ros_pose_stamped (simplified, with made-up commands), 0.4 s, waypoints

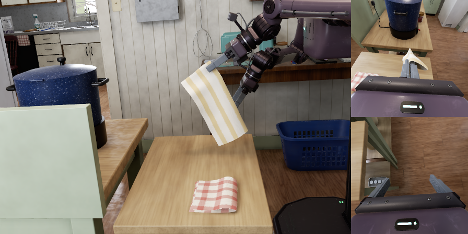R 403 -122 794, 56 0 -83, 0 -100 0, 110. L 490 280 1019, 84 1 -55, 1 -100 0, 2. Camera 449 1464 1224, 13 -95 -29, -99 -11 -8
right_pose: {position: {x: 0.4034, y: -0.1217, z: 0.7943}, orientation: {x: -0.956, y: -0.001, z: -0.294, w: 0.002}}
right_gripper: {position: 0.1100}
left_pose: {position: {x: 0.4897, y: 0.2800, z: 1.0188}, orientation: {x: -0.880, y: -0.004, z: -0.475, w: 0.001}}
left_gripper: {position: 0.0023}

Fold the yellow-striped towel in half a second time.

right_pose: {position: {x: 0.4036, y: -0.1218, z: 0.7943}, orientation: {x: -0.956, y: -0.001, z: -0.294, w: 0.002}}
left_pose: {position: {x: 0.4867, y: 0.2781, z: 1.0188}, orientation: {x: -0.878, y: 0.012, z: -0.478, w: -0.005}}
left_gripper: {position: 0.0000}
